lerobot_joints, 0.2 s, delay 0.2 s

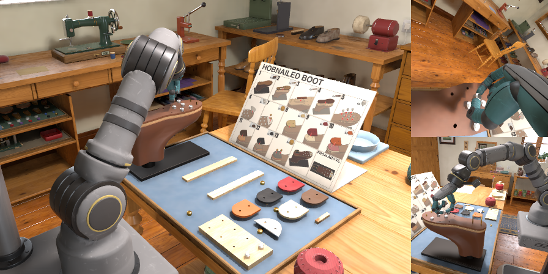R joints -4 35 47 78 -30 41 9, 496 355 199, -1 0 -100, 71 70 0, 3, tips 15 27 90, 16 48 91, 6 37 54. Torso joints 501. Base. Camera -140 -553 609, 58 69 -43, 76 -64 -1
{"j1.pos": -4.5, "j2.pos": 34.6, "j3.pos": 46.6, "j4.pos": 78.2, "j5.pos": -30.5, "j6.pos": 41.2, "j7.pos": 9.4, "grip.pos": 3, "thumb_x.pos": 14.8, "thumb_y.pos": 27.4, "thumb_z.pos": 89.9, "index_x.pos": 16.0, "index_y.pos": 48.2, "index_z.pos": 90.9, "middle_x.pos": 5.7, "middle_y.pos": 37.0, "middle_z.pos": 54.5, "t1.pos": 501.2, "forward.pos": 0.0, "left.pos": 0.0, "turn_left.pos": 0.0}

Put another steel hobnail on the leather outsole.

{"j1.pos": -10.5, "j2.pos": 39.0, "j3.pos": 43.6, "j4.pos": 72.8, "j5.pos": -33.6, "j6.pos": 41.6, "j7.pos": 11.9, "grip.pos": 0, "thumb_x.pos": 15.3, "thumb_y.pos": 30.2, "thumb_z.pos": 88.9, "index_x.pos": 16.4, "index_y.pos": 45.6, "index_z.pos": 89.7, "middle_x.pos": 5.7, "middle_y.pos": 37.0, "middle_z.pos": 54.4, "t1.pos": 501.3, "forward.pos": 0.1, "left.pos": -0.1, "turn_left.pos": 0.0}
